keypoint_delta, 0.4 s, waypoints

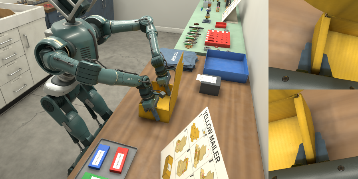R 120 722 858, 40 90 -15, -34 0 -94, 9. L 210 723 1081, 38 91 -14, -34 0 -94, 9. Base. Camera 746, 0 54 84, 100 0 0

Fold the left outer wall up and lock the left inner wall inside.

R500504499510498516496498481 L498503500495498479508499515
